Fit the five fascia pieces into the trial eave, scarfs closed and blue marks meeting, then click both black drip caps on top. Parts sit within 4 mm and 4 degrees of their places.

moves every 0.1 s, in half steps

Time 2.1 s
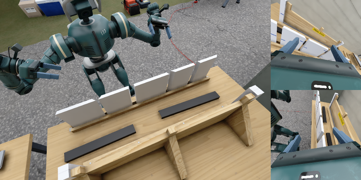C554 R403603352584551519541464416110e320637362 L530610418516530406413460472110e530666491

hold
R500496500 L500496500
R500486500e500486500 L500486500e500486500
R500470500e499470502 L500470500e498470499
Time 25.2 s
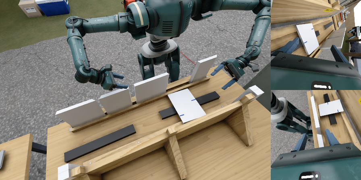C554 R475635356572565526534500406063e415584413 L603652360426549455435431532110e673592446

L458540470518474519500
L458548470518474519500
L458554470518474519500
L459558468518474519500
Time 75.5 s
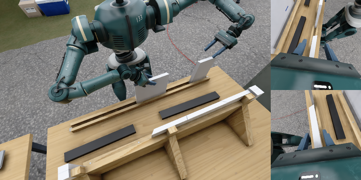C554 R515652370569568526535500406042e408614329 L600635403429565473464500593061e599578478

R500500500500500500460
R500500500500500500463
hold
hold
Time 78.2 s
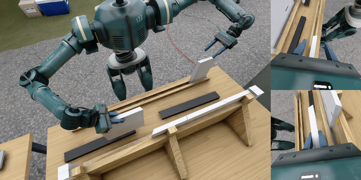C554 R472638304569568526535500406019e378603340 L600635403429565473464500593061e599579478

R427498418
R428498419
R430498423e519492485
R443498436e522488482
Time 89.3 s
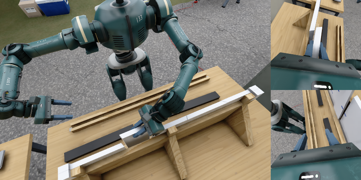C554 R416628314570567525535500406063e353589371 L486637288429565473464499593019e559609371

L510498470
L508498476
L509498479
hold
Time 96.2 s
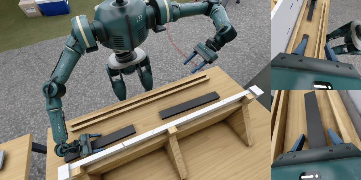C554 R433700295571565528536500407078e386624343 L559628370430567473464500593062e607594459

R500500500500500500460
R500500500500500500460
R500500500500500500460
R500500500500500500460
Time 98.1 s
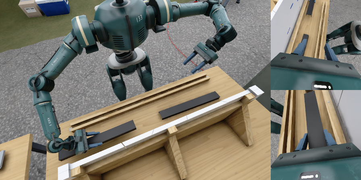C554 R436680296571565527536500407052e376614345 L559628370430567473464500593062e607594459

R545406517
R548404517500502500500
R549402518
R548402519
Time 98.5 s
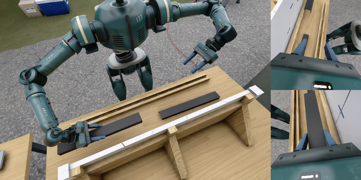C554 R446660299571565527535500406052e371606347 L559628370430567473464500593062e607594459

R551404519501500498500
R551404516
R555408510
R561414499500502500500e522480474
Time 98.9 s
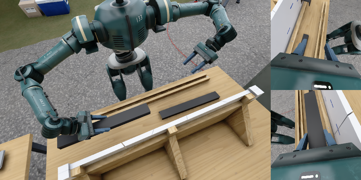C554 R457641302571565527535500406052e370601346 L559628370430567473464500593062e607594459

R573432481e543486457
R578450461e560494448
R567470456e558496454
R549480462
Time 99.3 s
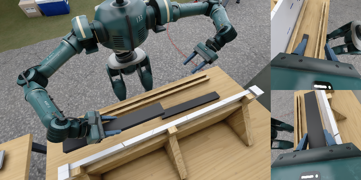C554 R472632295571565527535501406052e381599337 L559628370430567474464500593062e607594459

R525492481
R509496495498500499500
hold
hold
hold
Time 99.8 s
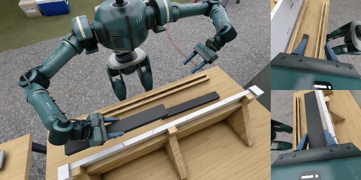C554 R474631294571565526534500406052e384599335 L559628370430567473464500593062e607594459

R507502478
R517506455
R525508441501500498500
R528508438
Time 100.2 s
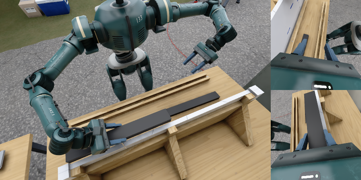C554 R477632286572564527535501406052e392600331 L559628370430567473464500593062e607594459

R523510444500500497500 L500500500
R517512455
R510520475
R503524490
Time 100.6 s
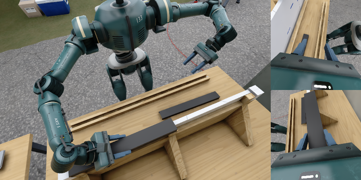C554 R481635277572563527535500406052e403601327 L559628370430567473464500593062e607594459

R492520497
R485510493
R485506493499500502500
R490508497
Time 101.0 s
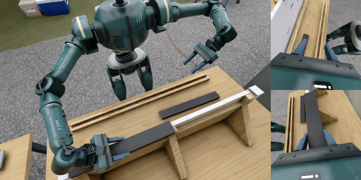C554 R479638276572564527535500406052e403602327 L559628370430567473464500593062e607594459

R496514499
R498518499
R500520500500500500500
R500516500
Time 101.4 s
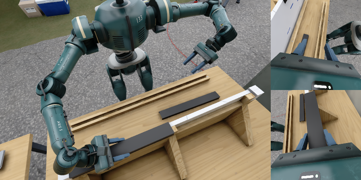C554 R478641275572565526535500406052e403603327 L559628370430567473464500593062e607594459

R499510502
hold
R500504500
hold
R500506500
R500512500
R500518500
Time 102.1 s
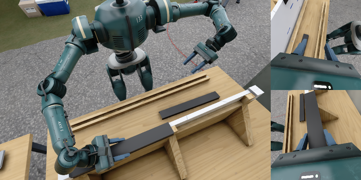C554 R478642276572564527535500406052e403604327 L559628370430567473464500593062e607594459

R500526500
R500532500
R500534500
R500536500
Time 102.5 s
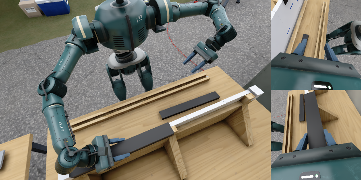C554 R479642276572564526535500406053e404604327 L559628370430567473464500593062e607594459

hold
hold
R500526500
R500516500
R500506500
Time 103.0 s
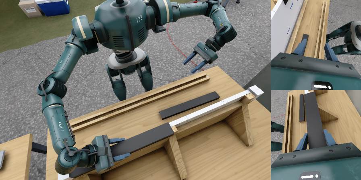C554 R479642276572564526535499406052e403604327 L559628370430567473464500593062e607594459

R500498500
R500496500
hold
hold
R500496500499498504522
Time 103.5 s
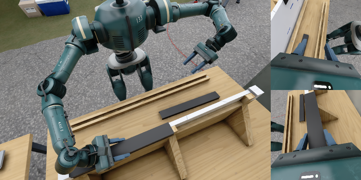C554 R479642276572564526535499406052e403604327 L559628370430567474464500593062e607594459

hold
hold
hold
hold
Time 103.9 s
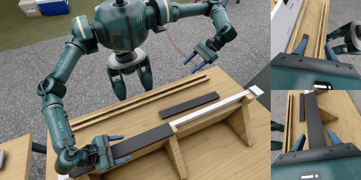C554 R479642276571565527535500406074e404603327 L559628370430567473464500593062e607594459

R500502500
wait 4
R499502502
hold
hold
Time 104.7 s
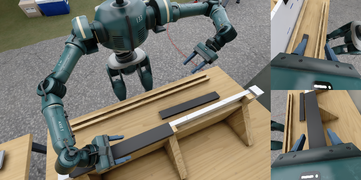C554 R478642276571565527535500407074e403604327 L559628370430567473464500593062e607594459

hold
R500474500 L504526488500500500505
R496448505500502500497 L510556475500502500512
R489438527 L514582463e505530461
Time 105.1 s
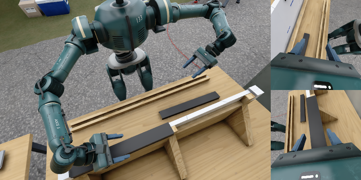C554 R478635277571565526535500406071e402601327 L561636366430566474465500594074e608597456

R477450556 L517592458500502500509
R468470581 L517598455498502499500
R462488595500500500497e409492546 L517600455500502500507
R462496602502498501500e410486554 L517602455500502500500
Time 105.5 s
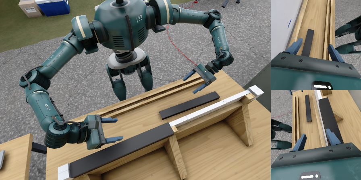C554 R471630294571566526534499406068e385599334 L564656357429566475466499594089e608606446

R462496602502498501497e418486558 L517596455500502500504
R462496602 L514580463
R460496601 L510556475
R460496601500500500500 L504530488498500499500
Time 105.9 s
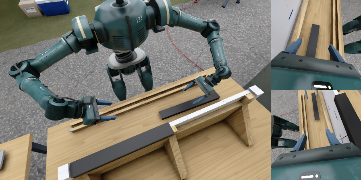C554 R463629315570566526535500406065e369596347 L567671350429566476467499594093e605615436

R463496597500500503497
R469496580 L501500498
R479498557
R490500530
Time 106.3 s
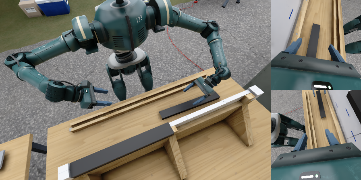C554 R458628330570567526534500406062e359593359 L567671350429566475467500595093e605616436

hold
hold
hold
hold
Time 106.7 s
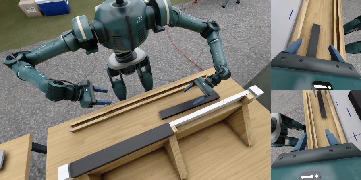C554 R458628330570567526535500406062e359593360 L567671349429566475467500594093e605616436

L510520503500500500495
L521542506500500500488
R500500500 L529564508
L532574507
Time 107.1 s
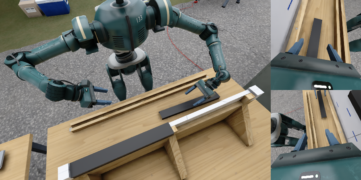C554 R457628330570567526535500406062e359593360 L572681350429566475467500594081e604619435

L526570505
L516560502
L507554501
L502552501500500500497
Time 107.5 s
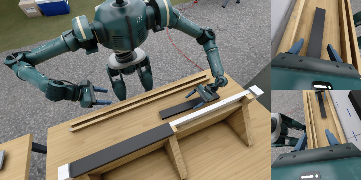C554 R457628330570567526535500406062e359593360 L575693351429565475467500594081e601625432

L500546500
L500538500
L502522501
hold
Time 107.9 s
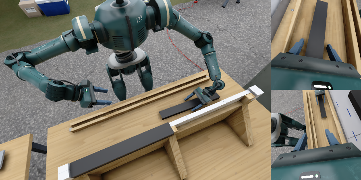C554 R457628330570567526535500406062e359593360 L575700351428565475467500594078e598629429

L500500500
L500500500501500498460
L500500500501500498460
L500500500500500500460
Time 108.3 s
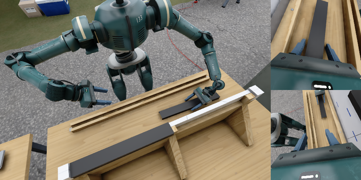C554 R457628330570567526535500406062e359593360 L575700351429566475467500594065e598629429

L500500500500500500460
L500500500500500500460
L500500500500500500460
L500500500500500500490
L500500500500500500490
L500500500500500500490
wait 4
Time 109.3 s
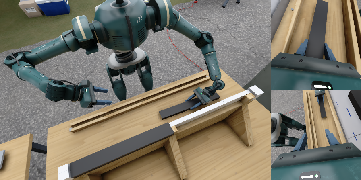C554 R457628330570567526535500406062e359593360 L575700351429566475467500594053e598629429

L500476500
L500452500
L501434498
L500428497
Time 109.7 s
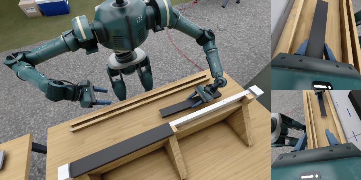C554 R457628330570567526535500406062e359593360 L575692351429566475467500594053e601625432

L495418496499498502500
L489410494e519456517
L485404493
L483402492500498500500
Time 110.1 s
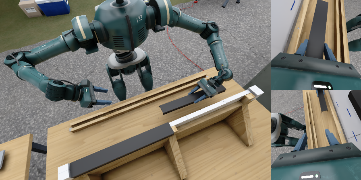C554 R457628330570567526535500406062e359593360 L573674350429566474466500594053e605616436

L481400493
L482398491
L482398491500498503500
L483400489
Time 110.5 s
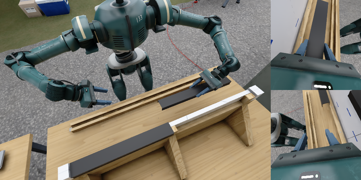C554 R457628330570567526535500406062e359593360 L569653349430566474465500594053e607609438

L486402479499498502500
L490410464
L498430440
L506452424
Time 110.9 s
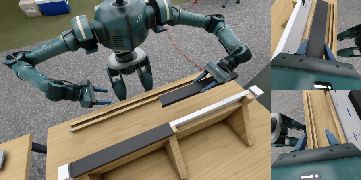C554 R457628330570567526535500406062e359593360 L567635342429566473464500593053e607606431

L508472428500498500500
L509484446
L506494472
L502498491500500500500
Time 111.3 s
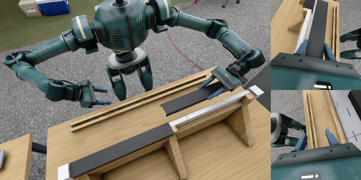C554 R457628330569567526535500406062e359593360 L569631330430566473464500593053e605607419

hold
L500500500
hold
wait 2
L508500476499500502500
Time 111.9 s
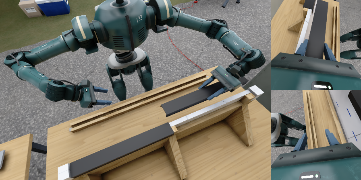C554 R457628330570567526535500406062e359593360 L569631330430566473464500593053e604607419

L518502451498500503500
L523502434
L524504433498500503500
L519510446
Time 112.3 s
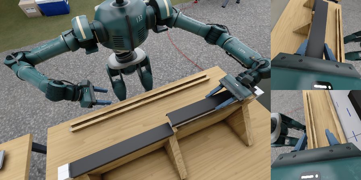C554 R457628330569567526535500406062e359593360 L574632316427563472464500593053e599607406

L513518464499500502500
L509520485
L510520497
L514514505
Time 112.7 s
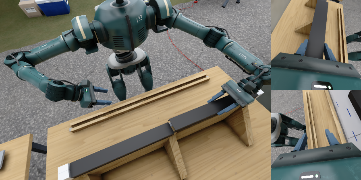C554 R457628330569567526535500406062e359593360 L576636313427563472464501593053e596607401

L515508507
L511508506501500498500
L505516504502500494500
L504522501502500494500
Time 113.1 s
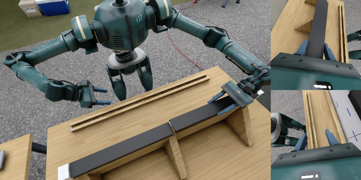C554 R457628330570567526535500406062e359593360 L577638314429565473464501593053e596607401

L504522501
L502522501
L502520501
L502512501500500500500
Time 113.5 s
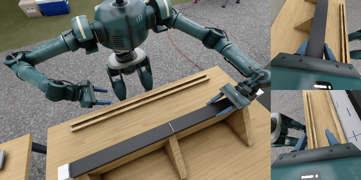C554 R457628330570567526535500406062e359593360 L577642314429565473464499593053e596609401

hold
hold
L502512501
L502520501
R500500500 L502526501
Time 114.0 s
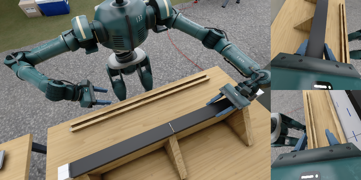C554 R457628330570567526535500406062e359593360 L577642314429565473464499593053e595609400

L502534501
L502536501
hold
hold
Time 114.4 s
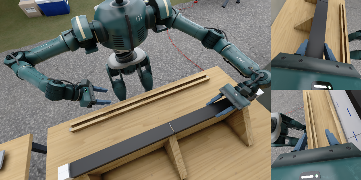C554 R457628331570567526535500406062e359593360 L577642313429565473464500593053e595609400

L500526503
L500516503
L500506503
L502498501
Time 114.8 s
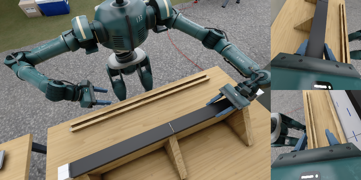C554 R457628330570567526535500406062e359593360 L577642313429565473464500593053e595609401

L502496501
Le505490504
hold
hold
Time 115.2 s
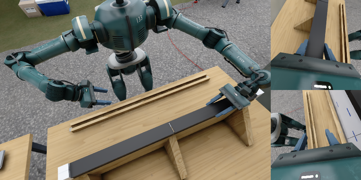C554 R457628330569567526535501406062e359593360 L577642313429565473464500593053e596609401

L500496503500500497522
hold
L502500501
hold
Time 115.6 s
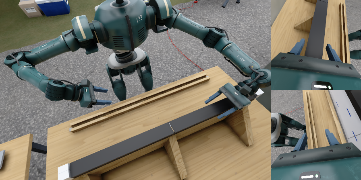C554 R457628330570567526535500406062e359593360 L577642314429565473464500593075e596608401

hold
hold
hold
hold
L500470500
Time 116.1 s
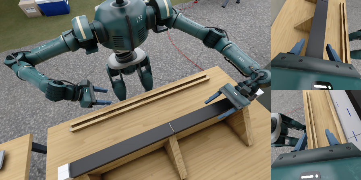C554 R457628330570567526535500406062e359593360 L577642314430566473464500593075e596608401

L498442506
L487434533
L477450563
L468466587
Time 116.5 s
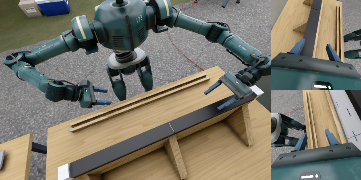C554 R457628330570567526535500406062e359593360 L573630322430566473464501593075e601605409

L463480600
L458488607
L460490608
L460490608
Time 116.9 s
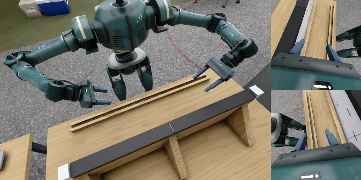C554 R457628330570567526535500406062e359593360 L565627344430566473464501593075e608604430

L462490602
L467492586
L475494564
L487498536
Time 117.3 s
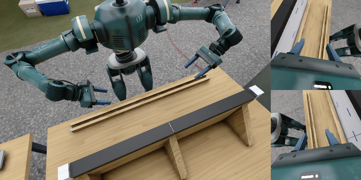C554 R457628330570567526535500406062e359593360 L559626361430566473464500593075e609599448

hold
hold
hold
hold
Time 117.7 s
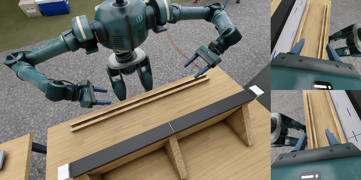C554 R457628330570567526535500406062e359593360 L559626361430566473464500593075e609598449

hold
hold
hold
hold
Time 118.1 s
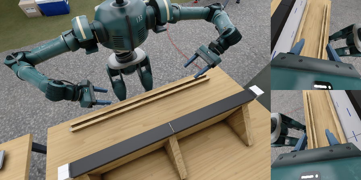C554 R457628330570567526535500406062e359593360 L559626361430566473464500593075e609598449

hold
hold
hold
hold
